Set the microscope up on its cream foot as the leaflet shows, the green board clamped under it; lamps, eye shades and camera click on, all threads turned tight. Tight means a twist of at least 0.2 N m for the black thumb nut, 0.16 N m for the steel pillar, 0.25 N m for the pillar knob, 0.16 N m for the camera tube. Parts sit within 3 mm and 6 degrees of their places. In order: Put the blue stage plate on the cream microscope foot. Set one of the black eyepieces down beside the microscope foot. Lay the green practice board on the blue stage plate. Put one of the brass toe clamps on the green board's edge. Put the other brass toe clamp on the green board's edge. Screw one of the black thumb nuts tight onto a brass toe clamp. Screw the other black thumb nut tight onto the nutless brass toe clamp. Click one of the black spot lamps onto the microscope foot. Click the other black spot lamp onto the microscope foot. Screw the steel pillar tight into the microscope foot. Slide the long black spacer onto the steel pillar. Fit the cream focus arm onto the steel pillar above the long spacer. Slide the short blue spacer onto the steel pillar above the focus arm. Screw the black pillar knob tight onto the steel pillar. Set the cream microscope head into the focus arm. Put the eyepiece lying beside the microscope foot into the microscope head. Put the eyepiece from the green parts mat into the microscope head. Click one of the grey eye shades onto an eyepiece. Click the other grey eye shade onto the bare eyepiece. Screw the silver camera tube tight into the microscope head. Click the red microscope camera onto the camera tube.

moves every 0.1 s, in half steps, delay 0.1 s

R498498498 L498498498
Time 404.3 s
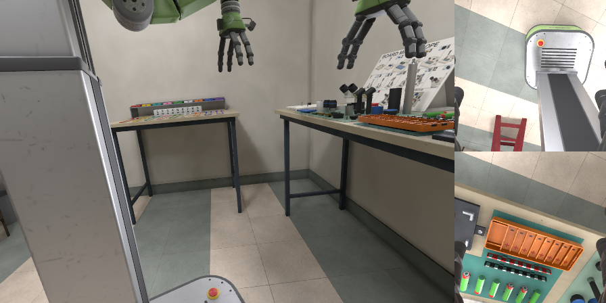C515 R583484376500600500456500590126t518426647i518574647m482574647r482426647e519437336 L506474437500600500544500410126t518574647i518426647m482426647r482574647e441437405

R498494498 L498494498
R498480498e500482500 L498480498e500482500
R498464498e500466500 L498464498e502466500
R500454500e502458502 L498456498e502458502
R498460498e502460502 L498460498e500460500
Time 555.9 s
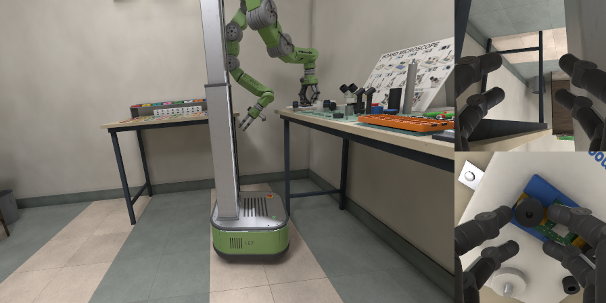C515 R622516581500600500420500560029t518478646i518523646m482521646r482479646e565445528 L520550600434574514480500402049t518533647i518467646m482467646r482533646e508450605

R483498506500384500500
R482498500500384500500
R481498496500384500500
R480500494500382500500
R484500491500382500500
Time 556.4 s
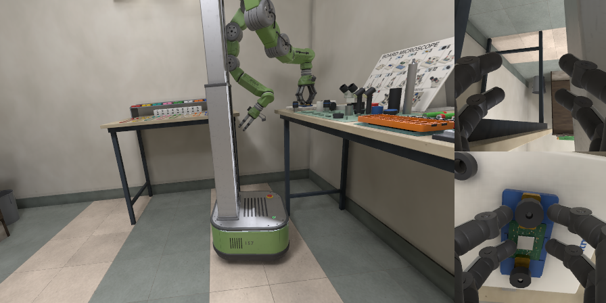C515 R618516581500600500405500468029t518478646i518523646m482522646r482478646e563445528 L520550600434574514480500402049t518533647i518467646m482467646r482533646e508450605

R485500487500382500500
R489498484500382500500
R492498481500384500500
R496500480500384500500
R498500480498382500500
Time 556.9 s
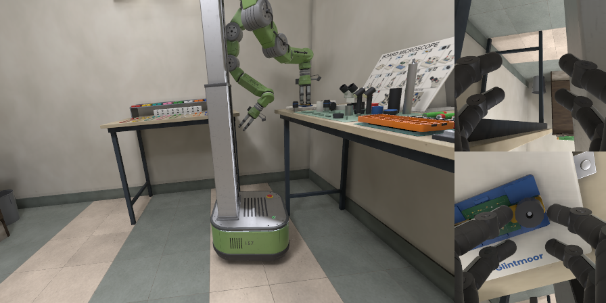C515 R615516577501600500496500400029t518478646i518523646m482522646r482478646e559445524 L520550600434574514480500402049t518533647i518467646m482467646r482533646e508450605

R502500481498382500500
R507500482500382502500
R511500485500382502500
R514498487500384500500
R514498489500392500500
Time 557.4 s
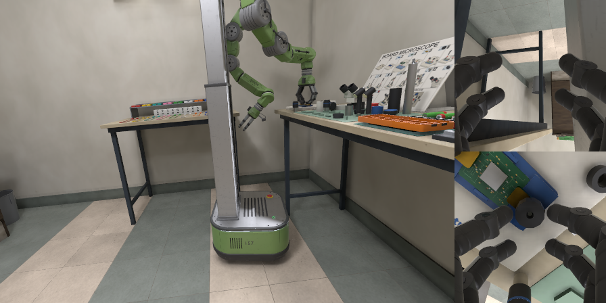C515 R617516574500600500581500441029t518478646i518523646m482522646r482478646e560444522 L520550600434574514480500402049t518533647i518467646m482467646r482533646e508450605

R509498494500430500500
hold
hold
R498500498
Rt500502500i500498500m500498500r500502500
Rt500505500i500496500m500495500r500505500
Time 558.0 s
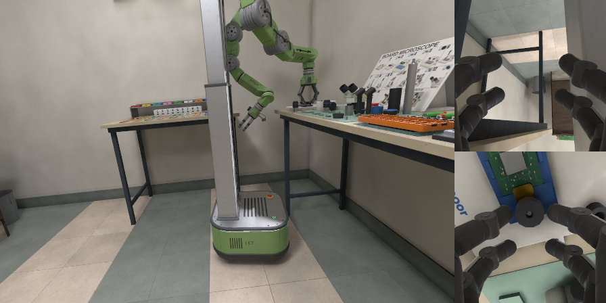C515 R618516573500600500598500479029t518478646i518523646m482522646r482478646e561442522 L520550600434574514480500402049t518533647i518467646m482467646r482533646e508450605

hold
Ri500496500
Rt500502499i500497499m500497499r500503499
Rt500506497i500492497m500492497r500508497
Rt500510496i500486495m500487495r500513495
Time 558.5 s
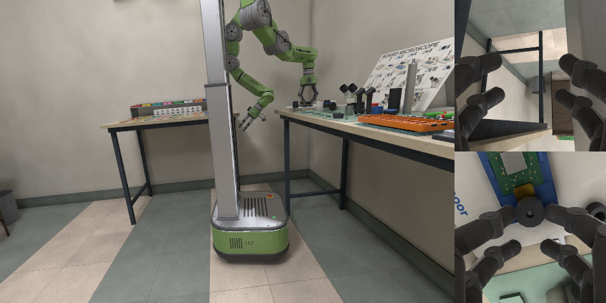C515 R618516573500600500598500479023t518481647i518520646m482517646r482484646e561443522 L520550600435574514480500402049t518533647i518467646m482467646r482533646e508450605

hold
R498498500500508500500t500510497i500486495m500492497r500508497
R492498502500548500500t500511497
R487498505500592498500r500503499
R486498509500614498500m500497499
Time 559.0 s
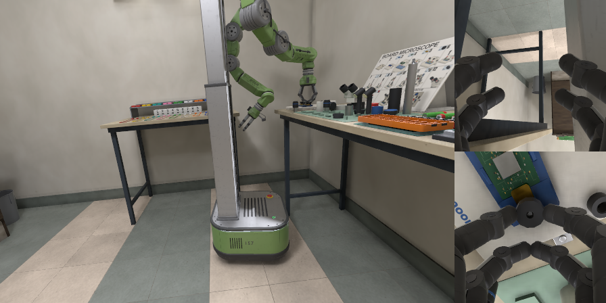C515 R617516573500600500590500456020t518482646i518518646m482507642r482494642e560443522 L520550600434574514480500402049t518533647i518467646m482467646r482533646e508450605

R488498511502620500500t501509497i500488496m500499500r500501500
R491498514502620500500t501507498i500491498m500501501r500499501
R495500515500620500500t501506498i500493498m500503501r500497501
R499500516500620500500t500505499i500494499m500504502r500496502
R501500516500620500500t500503499i500496499m500505502r500495502
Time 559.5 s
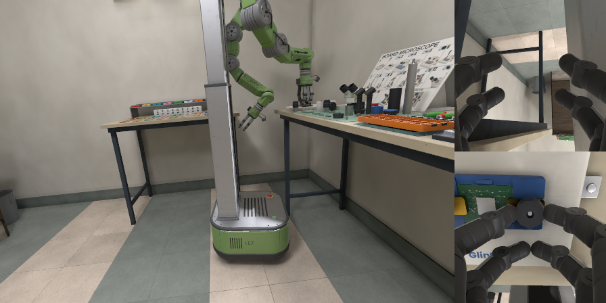C515 R615516577500600500501500400021t518482647i518519646m482508643r482492643e559445523 L520550600435574514480500402049t518533647i518467646m482467646r482533646e508450605

R505500513500620500500i500497499m500505502r500495502
R509500513500620500500t500502499m500505501r500495501
R512500510500620498500i500498499
R514500507500620498500t500503499i500497499m500501500r500499500
R515500503502620500500t500506498i500492498m500495499r500504499
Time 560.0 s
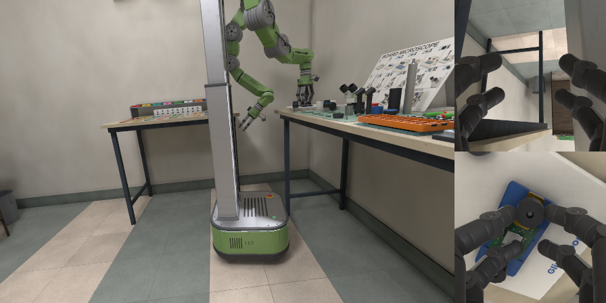C515 R617516581500600499411500455022t518481647i518519646m482515646r482485646e562445527 L520550600435574514480500402049t518533647i518467646m482467646r482533646e508450605

R516498499502620500500t500510496i500487495m500490496r500510496
R515498495500618500500t500511496i500486495m500489496r500511496
R515498493500620500500m500493497
R514498487500620500500t501510497i500488497m500498500r500502500
R511498485500618500500t501508498i500491498m500501501r500499501
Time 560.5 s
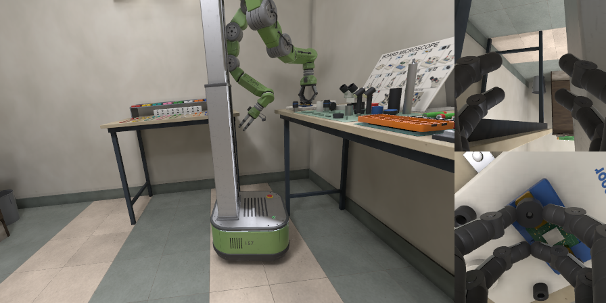C515 R622516581500600500420500560020t518482646i518518646m482507643r482493643e565445529 L520550600434574514480500402049t518533647i518467646m482467646r482533646e508450605

R507498482500618498500t501507498i500492498m500502501r500498501
R502500481500620498500t500505498i500493498m500504501r500496501
R500500480502620500500t500504499i500495499m500505502r500495502
R496500480502620500500t500504499i500496499m500505502r500495502
R492500481500620500500t500503499i500497499m500504501r500496501
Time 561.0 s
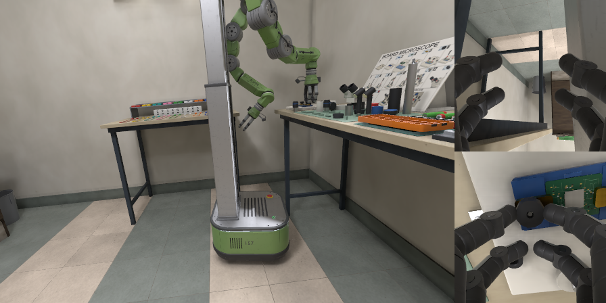C515 R623516576500600500518500598021t518482647i518519647m482511645r482489645e565447526 L520550600434574514480500402049t518533647i518467646m482467646r482533646e508450605

R489500484500618500500m500503501r500497501
R485500487500620500500i500497499
R485500489500612500500t500502499
R491500494500570500500t500503499i500496499
Rm500499500r500501500
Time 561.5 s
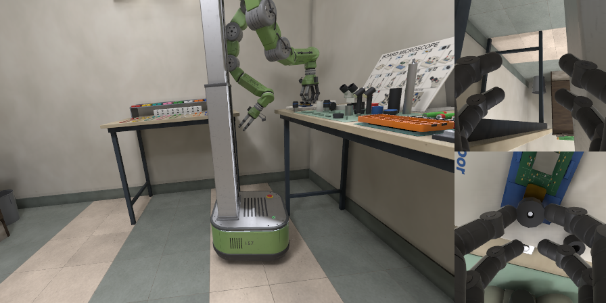C515 R620516573500600500595500532022t518481647i518520647m482514646r482486646e562450523 L520550600435574514480500402049t518533647i518467646m482467646r482533646e508450605

R498500498500504500500t500505499i500494498m500498499r500502499
Rm500497499r500503499
Rm500498499r500502499
R500498498500498500500t500503499i500496499m500499500r500501500
R502498500500488500500t500501499i500499499m500501500r500499500
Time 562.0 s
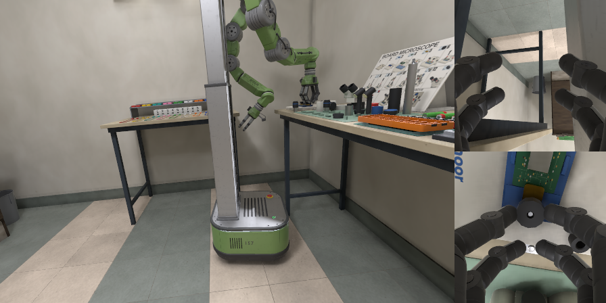C515 R620516573500600500595500530021t518482647i518519647m482512645r482488645e562450523 L520550600434574514480500402049t518533647i518467646m482467646r482533646e508450605

R504500501500472498500t500499500i500501500
R507500505500436498500t500499500i500501500m500503500r500497500
R510498508500402500500t500498500i500502500m500503500r500497500
R511498512500386500500t500498500i500503500m500504500r500496500
R509500513500384500500t500496500i500504500m500504501r500496501
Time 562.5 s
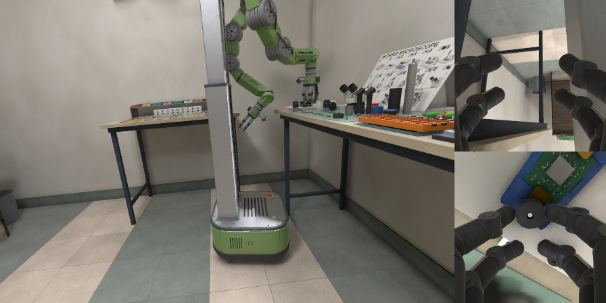C515 R623516575501600500557500582027t518479647i518522647m482515645r482485645e564448525 L520550600435574514480500402049t518533647i518467646m482467646r482533646e508450605

R505500513500382500500t500498500i500501500m500505501r500495501
R501498516500382500500m500505501r500495501
R497498517500382500500
R493498516500382500500m500503500r500497500
R488498513500384500500
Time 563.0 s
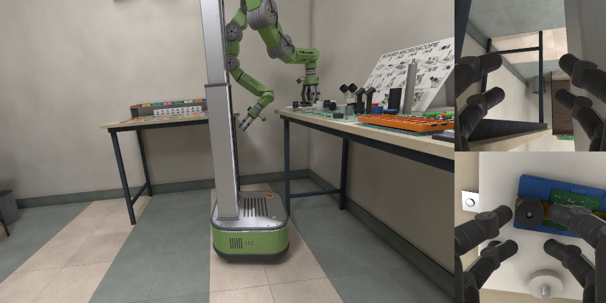C515 R623516579500600500462500593030t518477647i518523647m482521646r482479646e566446527 L520550600434574514480500402049t518533647i518467646m482467646r482533646e508450605

R486498511500384500500m500501500r500499500
R483500507500384500500
R482500504500382500500
R482498500500382500500
R481498498500384500500
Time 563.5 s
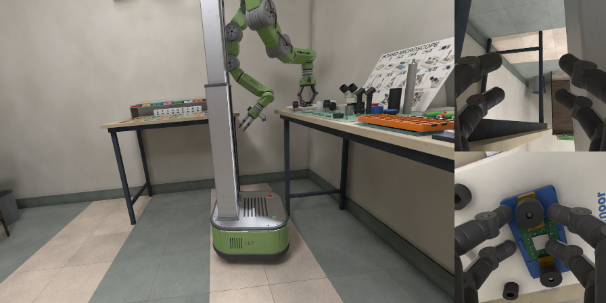C515 R619516581500600500400500510030t518477647i518523647m482522646r482478646e564445528 L520550600434574514480500402049t518533647i518467646m482467646r482533646e508450605

R480500494500382500500
R482500489500382500500
R485498487500384500500
R489498484500384500500
R493500483500384500500
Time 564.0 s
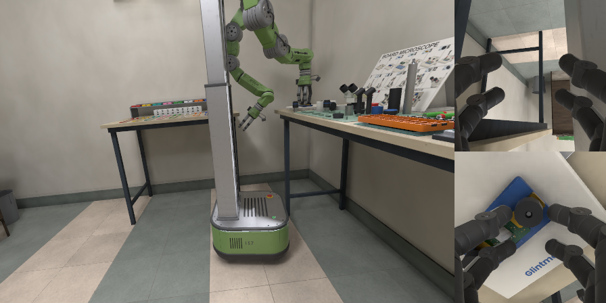C515 R615516579500600500454500411030t518477647i518523647m482522646r482478646e560446525 L520550600434574514480500402049t518533647i518467646m482467646r482533646e508450605

R496500480500382500500
R500500480500382500500
R502500481500384500500
R507500482498384500500
R511498485498382500500
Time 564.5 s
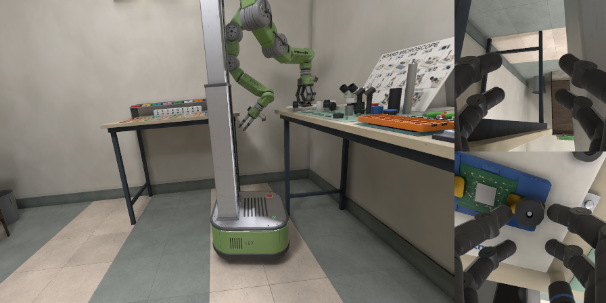C515 R615516575500600500548500412030t518477647i518523647m482522646r482478646e559446522 L520550600434574514480500402049t518533647i518467646m482467646r482533646e508450605

R514498487500382500500
R513498491500390500500
R507500494500432500500
R504500497500474500500
hold
